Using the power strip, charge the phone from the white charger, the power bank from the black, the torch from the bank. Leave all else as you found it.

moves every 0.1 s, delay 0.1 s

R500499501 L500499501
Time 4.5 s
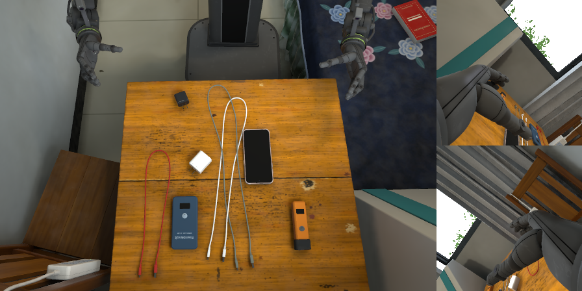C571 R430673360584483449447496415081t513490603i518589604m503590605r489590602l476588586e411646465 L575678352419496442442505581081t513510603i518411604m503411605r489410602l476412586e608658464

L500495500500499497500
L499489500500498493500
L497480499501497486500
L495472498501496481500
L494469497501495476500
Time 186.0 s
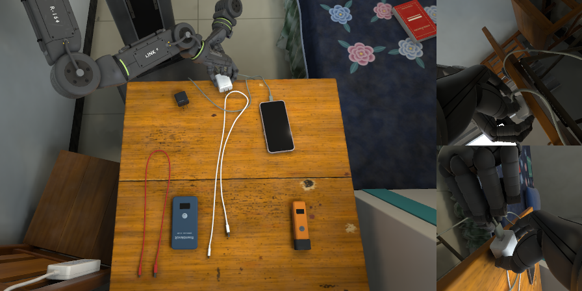C571 R505720375520585452593499536035t512512604i516561605m502560605r491536547l481535542e420658342 L500720388532513406595500533001t513470604i513450606m505463562r492466556l482467550e509676501

Lt500496499i501506498
Lt501486495i502516494m500500498r500500498l501500498
Lt502479490i504524489m500500497
Lt503477489i505524488r500500497
Lm500500497l501500498
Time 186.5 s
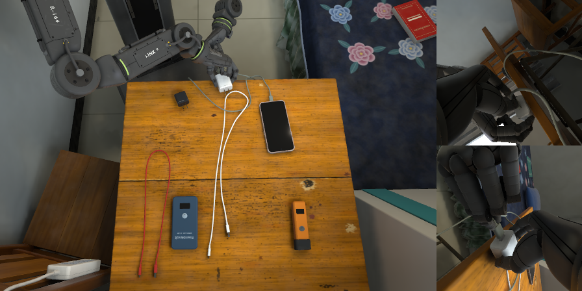C571 R505720375520585452593499536035t512512604i516561605m502560605r491536547l481535542e420658342 L500720388532513406595500533000t513467604i513453606m505463561r492466555l482467549e509676501

Lr500500498
L501500500500500500500i505525488m500500497r500500498l500500498
Lr500500498l500500498
hold
Li505525487m500500498r500500498l500500498
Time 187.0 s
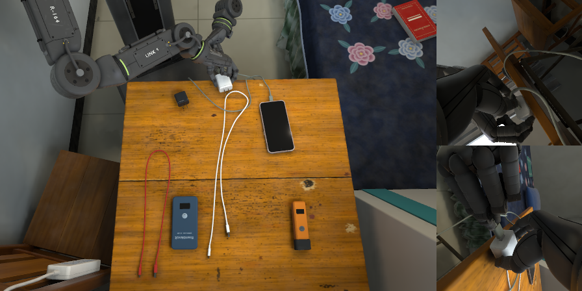C571 R505720375520585452593499536035t512512604i516561605m502560605r491536547l481535542e420658342 L500720388532513406595500532000t513466604i513453606m505463557r492466551l482467546e509676501

hold
L500499499
Lm500499498r500499498l500499499
L500498499
L500498498
hold
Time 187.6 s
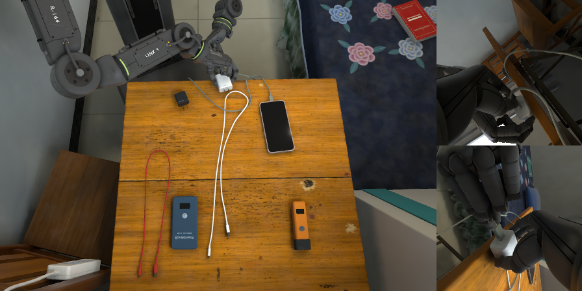C571 R505720375520585452593499536035t512512604i516561605m502560605r491536547l481535542e420658342 L500720388532513406595500532000t513466604i514454606m505462553r492466548l482466543e509676501

R498503502 L501499497
L501499496
R498503503 L502499495
L502499494
R498503504
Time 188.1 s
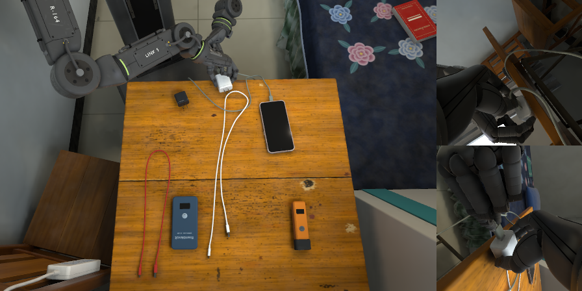C571 R505720375520585451593499536035t512512604i516561605m501560605r491536547l481535542e420658342 L499720388532514406595500532000t513466604i514454606m505462553r492466548l482466543e510676501

hold
L502500495
hold
hold
hold
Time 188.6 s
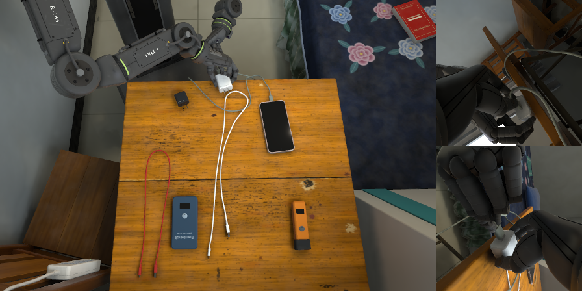C571 R505720375520585451593499536035t512512604i516561605m501560605r491536547l481535542e420659342 L499720388532514406595500532000t513466604i514454606m505462553r492466548l482466543e510677501

R498503503t510549477i501475491m503477489 L502499496t505468481i508534478r500499500l500499500
Rt510547478i502476492m503478490 L502498496t506463475i509539471
R498503502 L502498497t506462474i509539470
Rt510546480i500477492 L502498497r499499499
R498504502 L502498498
L502498498
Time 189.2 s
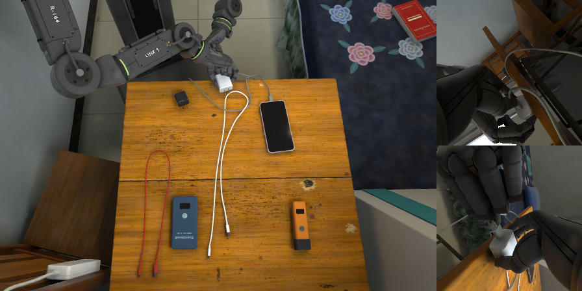C571 R505720375520585451593499536035t512512604i520561605m504560605r491536547l481535542e420658342 L499720388532514406595500532000t513465603i514453606m505462553r492465548l482465543e510676501

Rt509545481i499478493m500477489
R498503503 L502498497
R498503504t510544481m502479489 L502499495
R497503505m505481491 L503499494
R497503507e502501501 L503499493
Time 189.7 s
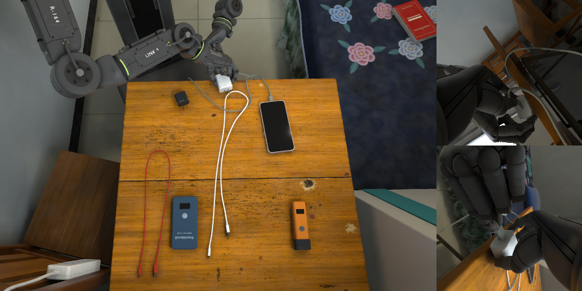C571 R505720375520585451593499536035t512512604i519561605m500559605r491536547l481535542e420659342 L500719387532514406595500532000t512464603i514453606m505462553r491464547l482465543e510676501

R496503508m501478490 L503499492
Rt505544482m500479491 L504499492
R496503509 L504499492
L504499492
Li510542469
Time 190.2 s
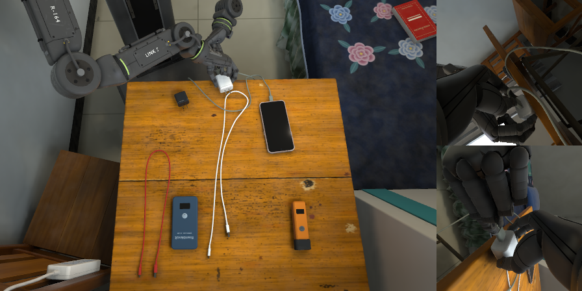C571 R504720375520585451593499535035t509513604i519561605m502561606r491536547l481535542e420658342 L500719387532514406595500532000t512463603i514452606m505462553r491464547l482465543e511677501

hold
hold
L503500494499499501500
L503500495498499503500
L504500495497499506500
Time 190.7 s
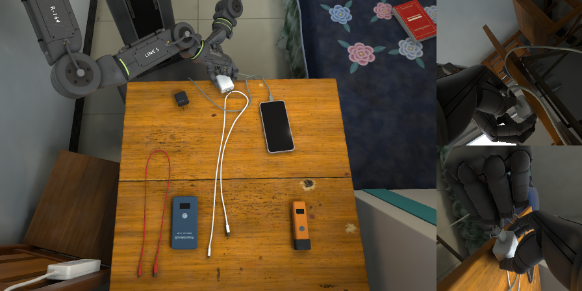C571 R505720375520585451594498535035t504513603i519561605m503562606r491536547l481535542e420658342 L500719387531514406595501532000t512463603i513451606m505462553r491464547l482465543e511677500

L504499495497499508500
R497502507 L504499495496499509500
L504500495496499508500
L504500496497499507500e491506494
L504500495498499506500e490506495
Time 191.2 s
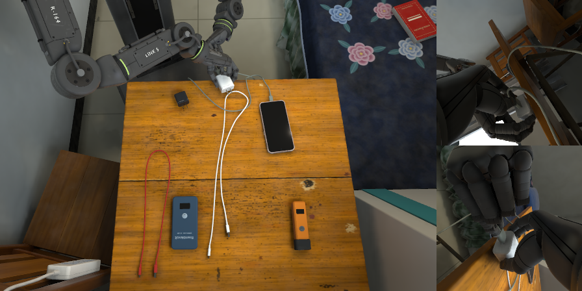C571 R505720375520585451593498535035t503514603i519560605m503562606r491536547l481535542e420658342 L500719387531513406594510532000t511463603i513451606m505462553r491464547l482465543e508678500

hold
R496503508 L504500494499499502500
R496503509
R495503510 L504499493
hold
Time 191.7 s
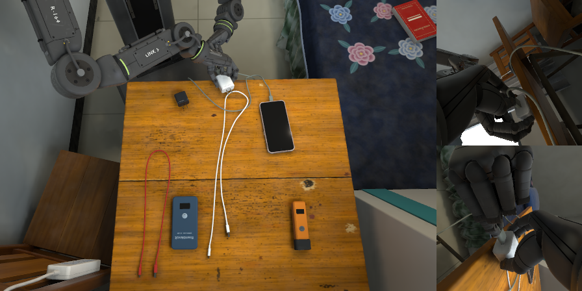C571 R505720375520585451593498535035t503514603i519560605m503562606r491536547l481535542e420658342 L500719387530513405593517532000t511462602i513451606m505462553r491464547l482465543e505679499

R495502511 L504499492
R496502509 L504499493
hold
hold
hold
R496501509 L504499492
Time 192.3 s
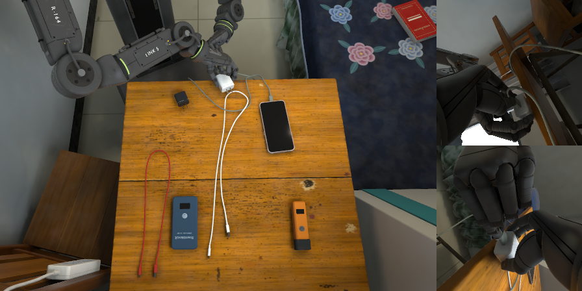C571 R504720376520585451593498536034t501514603i520560605m503562606r491536547l481535542e420659342 L500719386530513405593518532000t511462602i513451606m505462553r491464547l482465543e505679499

hold
hold
Rt515542483m502476489 L504499493500500499500
R497502507 L504500494501500498500
R498502505 L504500496501500496500
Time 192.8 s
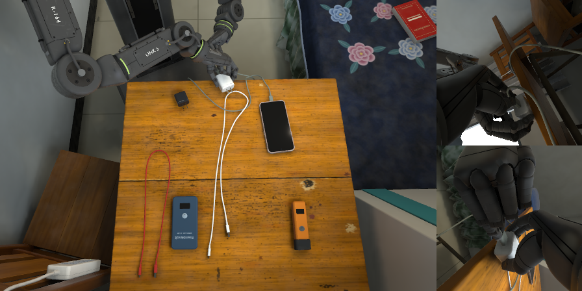C571 R504720376520585451593498535034t501514603i520560605m504562606r491536547l481535542e420659342 L500719386530513405593517532000t511462602i513450607m505462553r491464547l482465543e505679499

R499502503 L504500498502499495500
R499502501 L503500500502499494500
R500502499 L503500501503499494500
R500502498 L502500501
R500502498 L502500501502500496500
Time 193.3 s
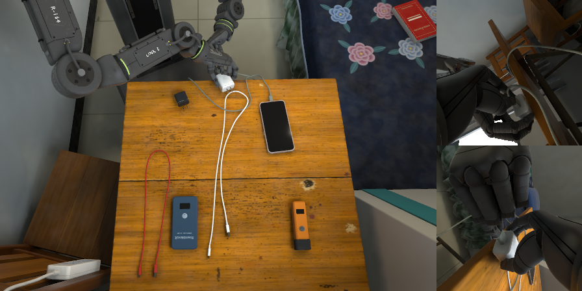C571 R505720376520585452593498536034t503514603i521560605m507562606r491536547l481535542e420659342 L501720387531514406594510532000t511461602i513450607m505462553r491464547l482465543e507678500

hold
R499502498t510543483i496480493m497478491 L501500501
hold
hold
hold
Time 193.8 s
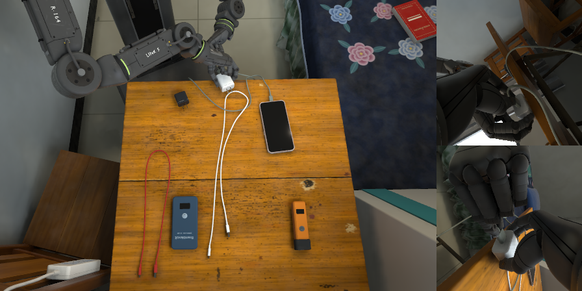C571 R505720376520586452593498536035t505513603i520560605m505562606r491536547l481535542e420658342 L501720387531514406595507532000t511461602i513450607m505462553r491464547l482465543e508678500

Rt508543483i498479493 Lt507468478i510544469
Lt505478487i507535480m500500502r500500501l500500501
Lt502499498i502513494m500503504r501502505l501501503
R499502498 Lt502515502i500495498m500501508l500501504
Rt507542483 Lt501517502i499492499r500501506l500501503
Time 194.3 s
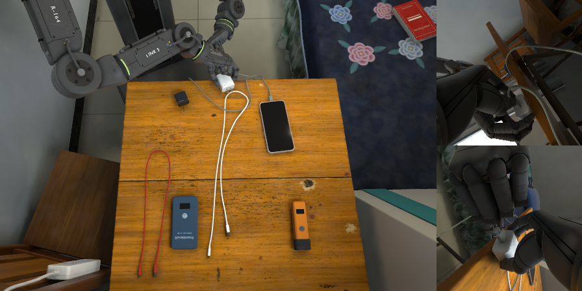C571 R505720376520586452593498536035t504514603i520561605m505562606r491536547l481535542e420658342 L501720387531514406595507532000t512464603i513451606m505464556r492466550l482466545e508678500

Lt501516502i499491500
Lt500507501i499494500m500500502r500500503l501501503
Lt500501500i500499500l500500501
Li500501500l500500501
Rt513540485m499476489 Li500502500l500500501
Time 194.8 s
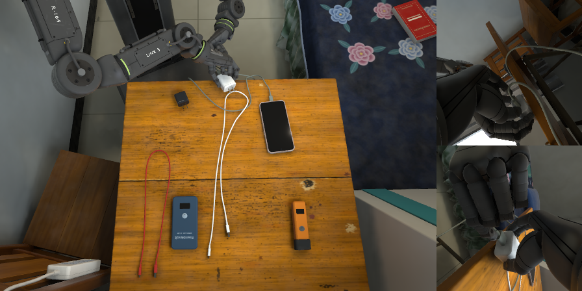C571 R505720376520586452593498536033t498515602i520560605m505563606r491536547l481535542e420658342 L501720387531514406594507532014t513479604i513442605m505464562r492466555l482467549e508678500

hold
hold
Rt511533490i498484495m500480492 L497494502
Rt510527494i499487497m500483494 L496488504
Rt509522496i499489497m500485495 L501485509
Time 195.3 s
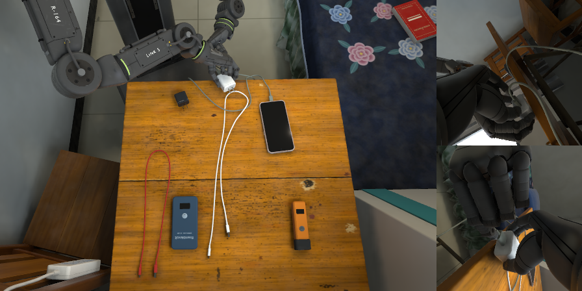C571 R505720376520586452593498536034t499515602i520560605m506563606r491536547l481535542e420658342 L501719387531514406594507532013t513478604i513443605m505464562r492466555l482467550e508677500

Rt508519497i499491498m499487496 L510484513
Rt506517498i498492499m499489497 L521487518
Rt505516498i499493499m499490497 L528490520
R499501498t504515498 L530492519
R499501498i499494499m500491498 L529494517
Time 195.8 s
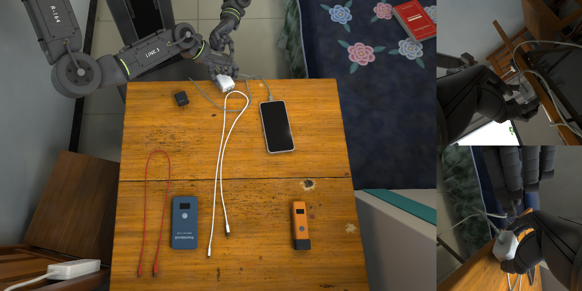C571 R505720376520586452593498536036t502513603i520561605m506562606r491536547l481535542e420658342 L507714394531514406594507532012t513478604i513443605m505464562r492466555l482467550e511672506

Rt503514499m500492498 L524495514
L518496511
Rt504513499i499495499 L511497507
hold
hold
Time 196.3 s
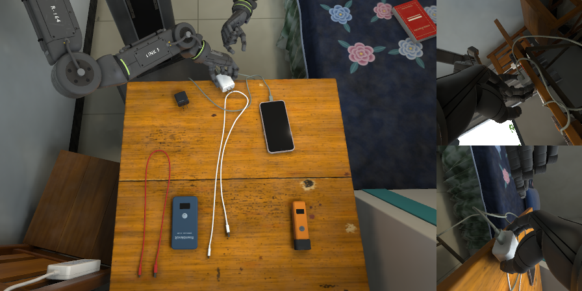C571 R505720376520586452593498536036t503513603i520561605m507562606r491536547l481535542e420658342 L516712398531514406594507532012t513478604i513443605m505464562r492466555l482467550e514667509

Rm499493498
hold
L499500500
hold
hold
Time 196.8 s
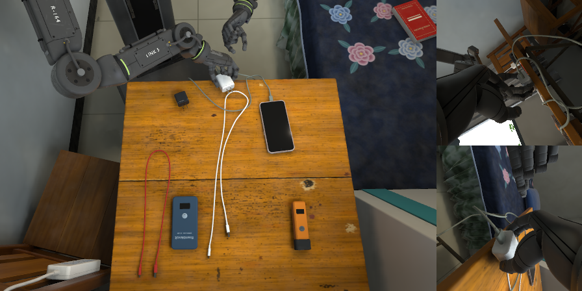C571 R505720375520586452593498536037t503512604i520561605m506562606r491536547l481535542e420658342 L516712398531514406594507532012t513478604i513443605m505464562r492466555l482467550e514667509

L499500500
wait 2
Rt502506499i500497499m500496499 L499500500
Rt501500500i500499500m500499500
Rt500499500i500501500m500501500
Rt499499500i500502500m500502500
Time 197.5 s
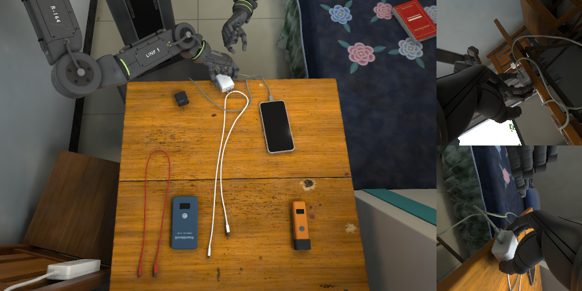C571 R505720375520586452593498536039t504511603i521561605m506563606r491536547l481535542e420658342 L516712398531514406594507532012t513478604i513443605m505464562r492466555l482467550e514667509

Rt499499500i500503500m500503500
Rt500498500i500504500m500503500
Rt504495501i500510501m500507500r500499503l500499503
Rt506497501i499511501m499506500l500499502
Rt507500500i499510500m499504499r500498506l500499503
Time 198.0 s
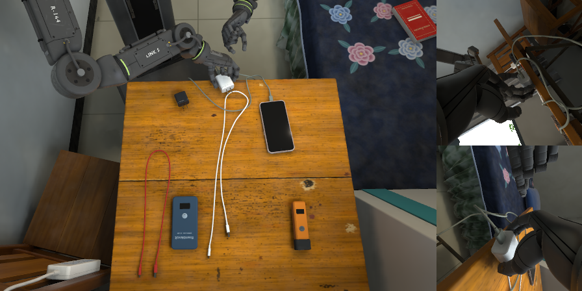C571 R505720375520586452593499536049t505507604i521568605m506569606r491536548l481535544e420658342 L516712398531514406594507532012t513478604i513443605m505464562r492466555l482467550e514667509

Rt505502500r500500503l501498503
Rt503501500i500499500r500500503l501498503
Ri500496500l501499503
Rt501500500r500500502
Rm500499500
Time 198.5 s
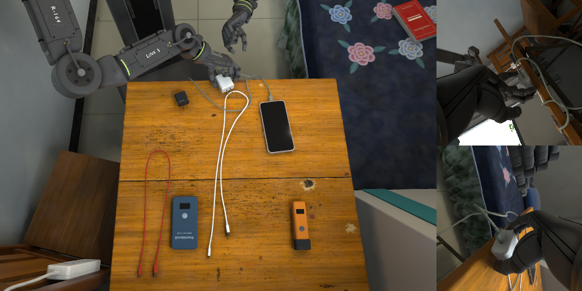C571 R505720375520585452593499536051t512508604i520572605m505571605r491535554l482533548e420658342 L516712398531514406594507532012t513478604i513443605m505464562r492466555l482467550e514667509

Rl500500501
Ri500499500r500499501l500500501
hold
R499499500499498500500
R498498500497497499500
R498498499495495499500
R498498499494494498500
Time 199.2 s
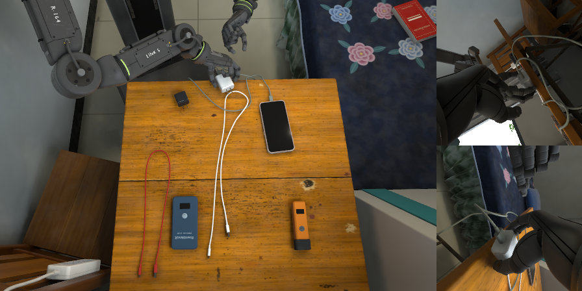C571 R505720375521585451593499537050t512508604i520571605m505570605r491534555l482533550e420658342 L516712398531514406594507532012t513478604i513443605m505464562r492466555l482467550e514667509

R498498500495494498500
R498498500496495498500
R498498500497496499500
hold
hold
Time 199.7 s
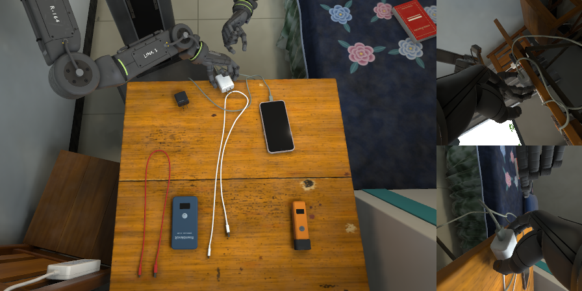C571 R505720375526581448590500544050t512508604i520571605m505570605r491534555l482533550e419657341 L516712398531514406594507532012t513478604i513443605m505464562r492466555l482467550e514667509

hold
Rt501503500i500497500m500497500
Rt501505500i500495500m500495500
Rt500506500i500495500
Rt500505500i500495500m500495500
